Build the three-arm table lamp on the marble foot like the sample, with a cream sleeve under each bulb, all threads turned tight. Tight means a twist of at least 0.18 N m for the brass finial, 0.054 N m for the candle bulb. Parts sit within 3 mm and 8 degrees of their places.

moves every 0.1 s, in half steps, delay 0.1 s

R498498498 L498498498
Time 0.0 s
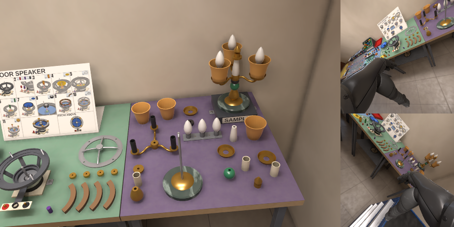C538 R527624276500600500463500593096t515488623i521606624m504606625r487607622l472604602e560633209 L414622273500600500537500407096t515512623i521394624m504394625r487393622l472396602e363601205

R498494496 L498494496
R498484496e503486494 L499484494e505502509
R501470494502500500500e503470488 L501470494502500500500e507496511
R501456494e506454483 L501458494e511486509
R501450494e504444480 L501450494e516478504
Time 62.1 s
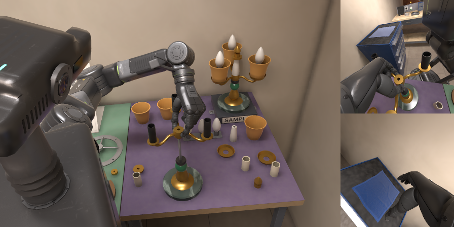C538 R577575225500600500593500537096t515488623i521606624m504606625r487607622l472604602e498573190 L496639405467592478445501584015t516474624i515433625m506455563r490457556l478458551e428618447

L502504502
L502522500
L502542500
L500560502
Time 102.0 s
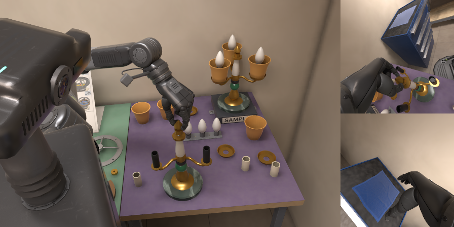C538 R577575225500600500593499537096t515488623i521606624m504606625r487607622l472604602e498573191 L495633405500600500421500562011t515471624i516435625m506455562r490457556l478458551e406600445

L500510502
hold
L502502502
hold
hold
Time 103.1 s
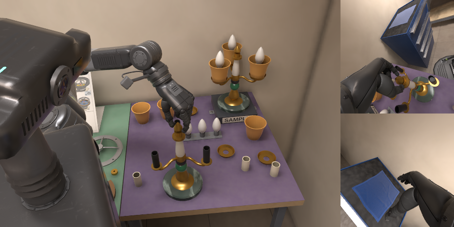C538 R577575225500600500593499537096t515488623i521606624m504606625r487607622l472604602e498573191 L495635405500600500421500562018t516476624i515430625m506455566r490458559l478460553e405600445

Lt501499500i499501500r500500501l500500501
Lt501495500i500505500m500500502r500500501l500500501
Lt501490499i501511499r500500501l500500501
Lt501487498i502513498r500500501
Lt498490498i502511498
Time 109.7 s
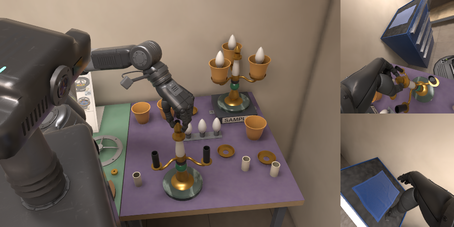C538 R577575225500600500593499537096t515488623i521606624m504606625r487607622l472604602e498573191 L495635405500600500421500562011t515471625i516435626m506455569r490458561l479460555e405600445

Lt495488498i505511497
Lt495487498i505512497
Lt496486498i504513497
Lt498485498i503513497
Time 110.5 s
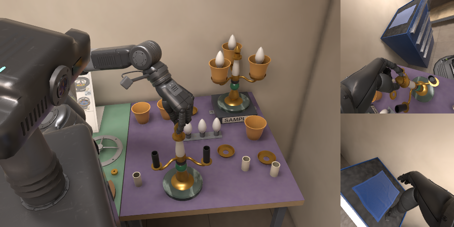C538 R577575225500600500593499537096t515488623i521606624m504606625r487607622l472604602e498573191 L495635405500600500421500562003t501466625i529441626m506455569r490458561l479460555e405600445

Lt500504499i500495499
Lt507507500i493492500
Lt514508500i486492500
Lt516507500i485495500
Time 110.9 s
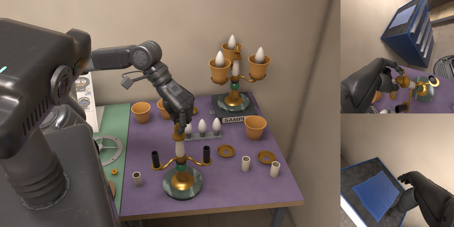C538 R577575225500600500593499537096t515488623i521606624m504606625r487607622l472604602e498573191 L495635405500600500421500562011t503471625i527434625m506455569r490458561l479460555e405600445

Lt511501499i491500499
Lt505494498i497507499
Lt501488498i500512499
Lt500488498i501512498
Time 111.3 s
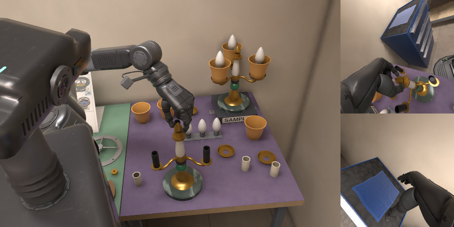C538 R577575225500600500593499537096t515488623i521606624m504606625r487607622l472604602e498573191 L495635405500600500421500562013t517472624i515434625m506455569r490458561l479460555e405600445

Lt498490498
Lt497490498i503510497
Lt496489498i504511497
Lt495488498i505511497
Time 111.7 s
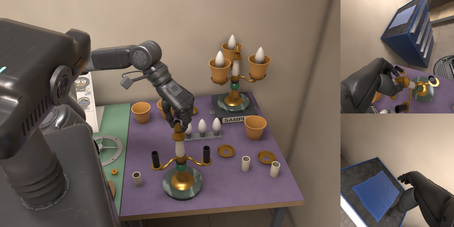C538 R577575225500600500593499537096t515488623i521606624m504606625r487607622l472604602e498573191 L495635405500600500421500562011t515471625i516435625m506455569r490458561l479460555e405600445

Lt495487498i505512497
Lt496486498i505513497
Lt497486498i503513497
Lt499486498i501513497
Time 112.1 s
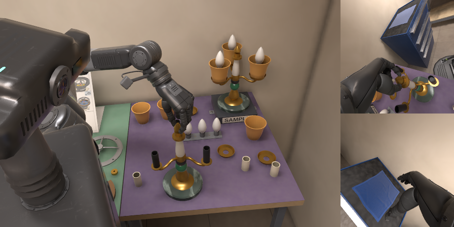C538 R577575225500600500593499537096t515488623i521606624m504606625r487607622l472604602e498573191 L495635405500600500421500562007t506468625i525438626m506455569r490458561l479460555e405600445

Lt501486498
Lt496499500i503500500
Lt495501500i505497500
Lt497503500i503496500
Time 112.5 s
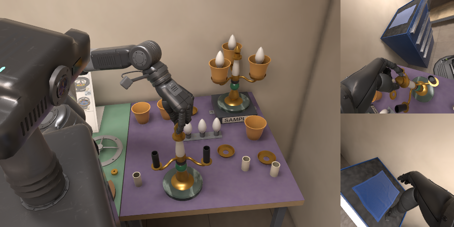C538 R577575225501600500593499537096t515488623i521606624m504606625r487607622l472604602e498573191 L495635405500600500421500562003t501466625i530441626m506455569r490458561l479460555e405600445

Lt504506500i497493500
Lt512508500i489492500
Lt516508500i484493500
Lt513504499i488498500
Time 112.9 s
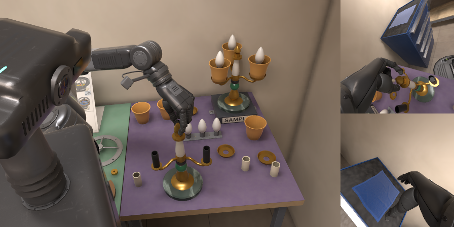C538 R577575225500600500593499537096t515488623i521606624m504606625r487607622l472604602e498573191 L495635405500600500421500562014t507472625i524432626m506455569r490458561l479460555e405600445

Lt507497498i494504499
Lt502490498i499510498
Lt501488498i501513498
Lt498490498
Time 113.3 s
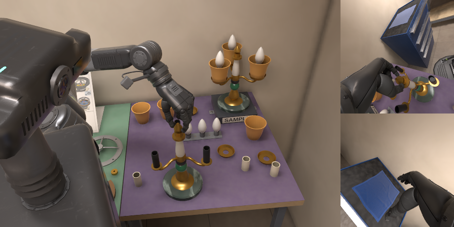C538 R577575225500600500593499537096t515488623i521606624m504606625r487607622l472604602e498573191 L495635405500600500421500562011t517471624i515435625m506455569r490458561l479460555e405600445

Lt497490498i502510498
Lt496490498i503511497
Lt496489498i505511497
Lt495488498i505511497
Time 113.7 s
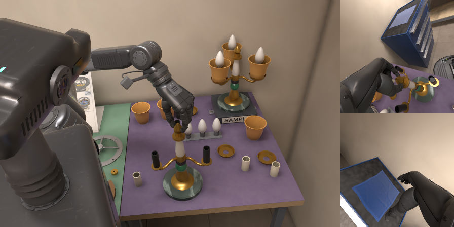C538 R577575225500600500593499537096t515488623i521606624m504606625r487607622l472604602e498573191 L495635405500600500421500562011t513471625i518436626m506455569r490458561l479460555e405600445

Lt496486498i505512497
Lt497486498i504513497
Lt498485498i502513497
Li500512497
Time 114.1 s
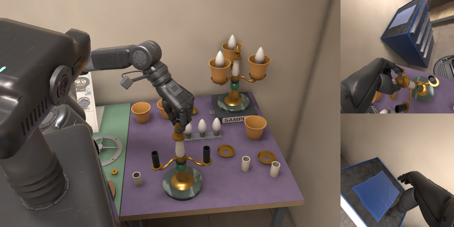C538 R577575225500600500593499537096t515488623i521606624m504606625r487607622l472604602e498573191 L495635405500600500421500562005t504467625i527440626m506455569r490458561l479460555e405600445

Lt496498500i502501500
Lt495501500i504498500
Lt496502500i504497500
Lt501505500i499495500
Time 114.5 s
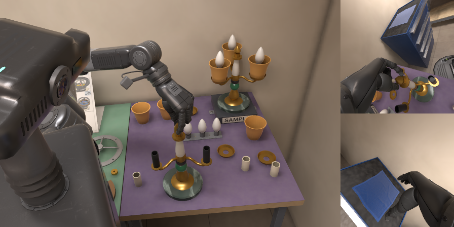C538 R577575225500600500593499537096t515488623i521606624m504606625r487607622l472604602e498573191 L495635405500600500421500562005t498467625i531439626m506455569r490458561l479460555e405600445

Lt509507500i492492500
Lt516508500i486492500
Lt515506499i486495500
Lt510500499i492502499
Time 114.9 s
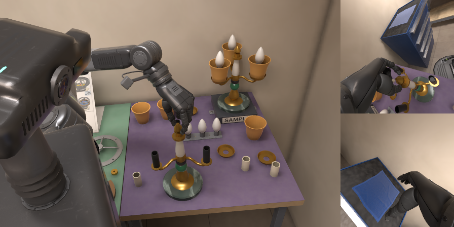C538 R577575225500600500593499537096t515488623i521606624m504606625r487607622l472604602e498573191 L495635405500600500421500562017t513475625i518430626m506455569r490458561l479460555e405600445

Lt504493498i497508498
Lt501488498i501513498
Lt498489498i502512498
hold
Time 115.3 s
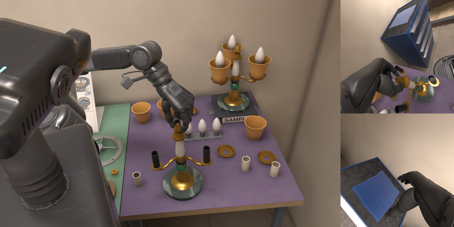C538 R577575225500600500593499537096t515488623i521606624m504606625r487607622l472604602e498573191 L495635405500600500421500562011t517471624i515435625m506455569r490458561l479460555e405600445

Lt497490498
Lt496489498i503511497
Lt495488498i505511497
Lt495487498i506512497
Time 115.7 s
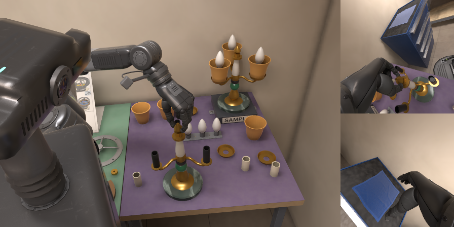C538 R577575225500600500593499537096t515488623i521606624m504606625r487607622l472604602e498573191 L495635405500600500421500562010t512471625i519435625m506455569r490458561l479460555e405600445

Lt496486498i505513497
Lt498486498i503513497
Lt500486498
Lt496497500i502502500
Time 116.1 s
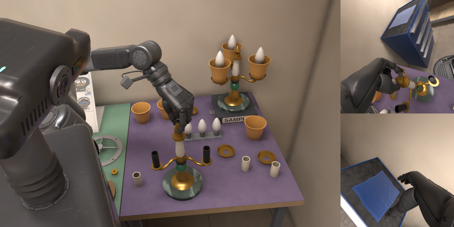C538 R577575225500600500593499537096t515488623i521606624m504606625r487607622l472604602e498573191 L495635405500600500421500562004t503467625i528440625m506455569r490458561l479460555e405600445

Lt495499500i503499500
Lt495501500i504498500
Lt499503500i502496500
Lt506507500i495493500
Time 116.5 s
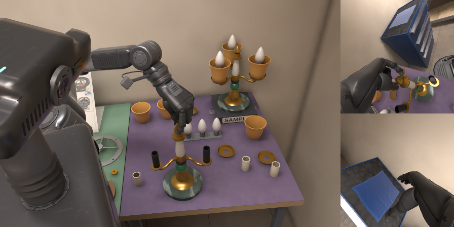C538 R577575225500600500593499537096t515488623i521606624m504606625r487607622l472604602e498573191 L495635405500600500421500562006t498467625i532438625m506455569r490458561l479460555e405600445

Lt514508500i488492500
Lt516507499i484494500
Lt512503499i489499500
Lt506496499i496506499
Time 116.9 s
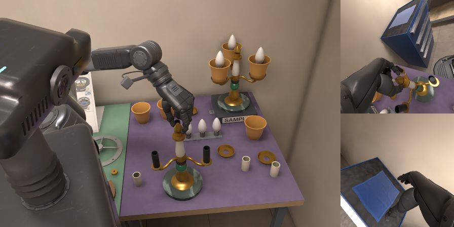C538 R577575225500600500593499537096t515488623i521606624m504606625r487607622l472604602e498573191 L495635405500600500421500562017t515475625i516430626m506455569r490458561l479460555e405600445

Lt502490498i500511498
Lt500487498i501513498
Lt498490498
Lt497490498i502510498
L502502502t496489498i504511497
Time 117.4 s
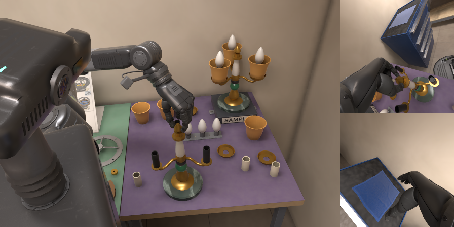C538 R577575225500600500593499537096t515488623i521606624m504606625r487607622l472604602e498573191 L495635405500600500421500562011t516471624i515435626m506455569r490458561l479460555e405600445

Lt495488498i505511497
Lt495487498i505512497
Lt496486497i505512496
Lt497485498i503513497
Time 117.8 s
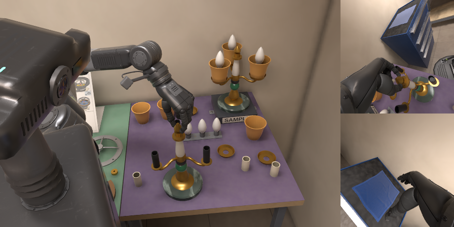C538 R577575225500600500593499537096t515488623i521606624m504606625r487607622l472604602e498573191 L495635405500600500421500562009t509470625i522436626m506455569r490458561l479460555e405600445

Li502513497
Lt501486498
Lt496498500i503501500
Lt495501500i505498500
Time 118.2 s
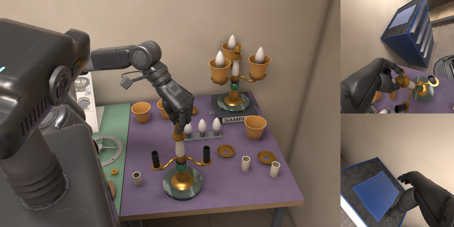C538 R577575225501600500593499537096t515488623i521606624m504606625r487607622l472604602e498573191 L495635405500600500421500562003t502466625i528441626m506455569r490458561l479460555e405600445

Lt496502500i503497500
Lt502505499i498494499
Lt510508500i490492500
Lt516508499i485492500
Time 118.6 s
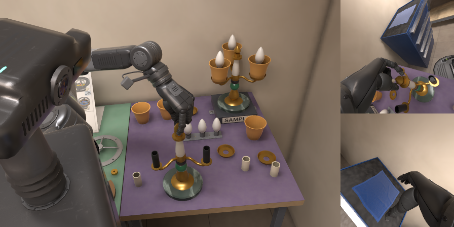C538 R577575225500600500593499537096t515488623i521606624m504606625r487607622l472604602e498573191 L495635405500600500421500562008t500469625i529436625m506455569r490458561l479460555e405600445

Lt515505499i487497500
Lt509499499i493503499
Lt503492499i498509499
Lt501488498i501512498
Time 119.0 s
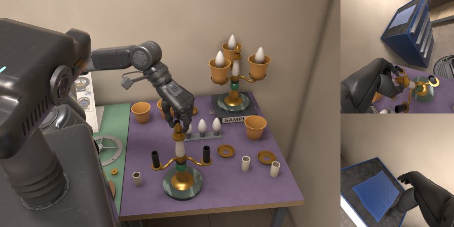C538 R577575225500600500593499537096t515488623i521606624m504606625r487607622l472604602e498573191 L495635405500600500421500562015t517473624i515433625m506455569r490458561l479460555e405600445

Lt498489498i502511498
Lt497490498m500500501
Lt496490498i503511497
Lt496489498i504511497
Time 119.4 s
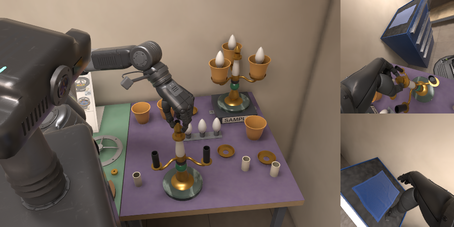C538 R577575225500600500593499537096t515488623i521606624m504606625r487607622l472604602e498573191 L495635405500600500421500562011t515471624i516435625m506455569r490458561l479460555e405600445

Lt495488498i505512497
Lt496487498i505512497
Lt497486498i504513497
Lt498486498i502513497
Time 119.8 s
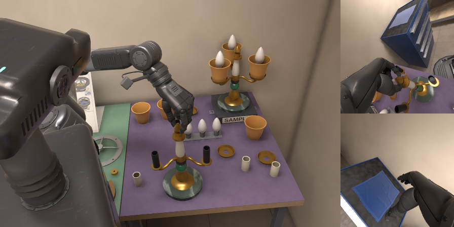C538 R577575225500600500593499537096t515488623i521606624m504606625r487607622l472604602e498573191 L495635405500600500421500562008t508469625i523437625m506455570r490458561l479460555e405600445

Lt500486498
Lt496497500i503502500
Lt495500500i504499500
Lt496501500i505498500
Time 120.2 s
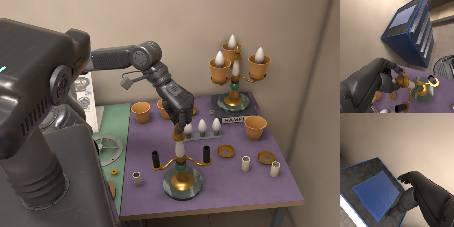C538 R577575225500600500593499537096t515488623i521606624m504606625r487607622l472604602e498573191 L495635405500600500421500562004t501466625i529440626m506455570r490458561l479460555e405600445

Lt500504500i501496500
Lt507507500i493493500
Lt514508500i486492500
Lt516507499i485494499
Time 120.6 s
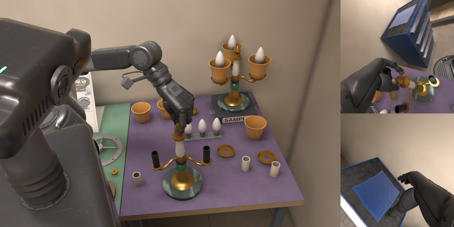C538 R577575225500600500593499537096t515488623i521606624m504606625r487607622l472604602e498573191 L495635405500600500421500562011t503471625i527434626m506455570r490458561l479460555e405600445

Lt511501499i491500499
Lt505494499i497507499
Lt501488498i500512499
Lt500488498i501512498
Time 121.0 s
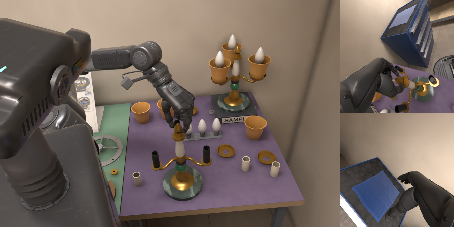C538 R577575225500600500593499537096t515488623i521606624m504606625r487607622l472604602e498573191 L495635405500600500421500562012t517472624i515434625m506455570r490458561l479460555e405600445

Lt498490498
Lt497490497i503510497
Lt496489497i504511497
Lt495488497i505511497
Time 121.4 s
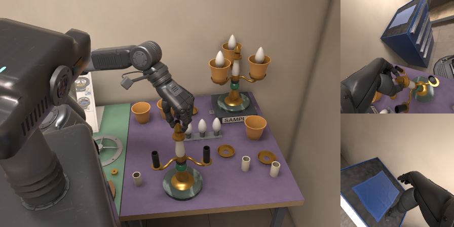C538 R577575225500600500593499537096t515488623i521606624m504606625r487607622l472604602e498573191 L495635405500600500421500562011t514471624i517435625m506455570r490458561l479460555e405600445

Lt495487498i505512497
Lt496486498i505512497
Lt497485498i503513497
Li501513497
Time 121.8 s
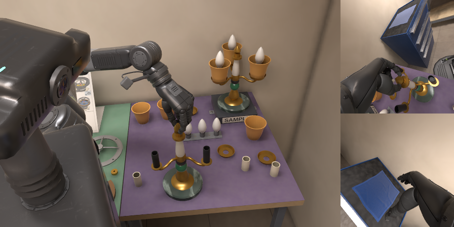C538 R577575225500600500593499537096t515488623i521606624m504606625r487607622l472604602e498573191 L495635405500600500421500562006t506468625i526439625m506455570r490458561l479460555e405600445

Lt501486498
Lt496499500i503500500
Lt494501500i504497500
Lt497503500i503496500
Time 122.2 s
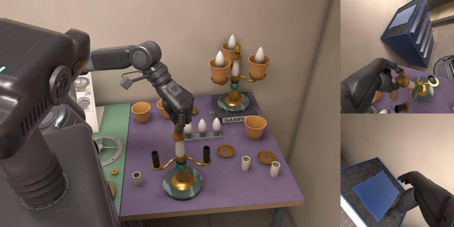C538 R577575225500600500593499537096t515488623i521606624m504606625r487607622l472604602e498573191 L495635405500600500421500562004t500466625i531440625m506455570r490458561l479460555e405600445

Lt504506500i497493500
Lt512508500i489492500
Lt516507500i484493500
Lt513503499i488498500
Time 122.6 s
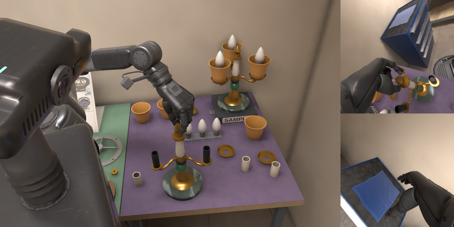C538 R577575225500600500593499537096t515488623i521606624m504606625r487607622l472604602e498573191 L495635405500600500421500562016t510474625i521431625m506455570r490458561l479460555e405600445

Lt507497499i494504499
Lt502491498i499510498
Lt501488498i501513498
Lt498490498
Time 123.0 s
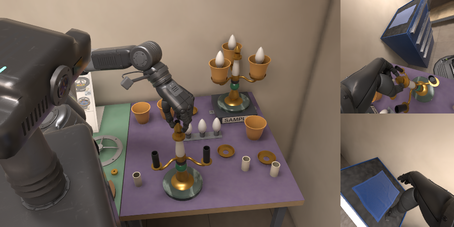C538 R577575225500600500593499537096t515488623i521606624m504606625r487607622l472604602e498573191 L495635405500600500421500562011t516471624i515435625m506455570r490458561l479460555e405600445

Lt497490498i502510498
Lt496490498i503511497
Lt496489498i505511497
Lt495488498i505511497
Lt496486498i505512497
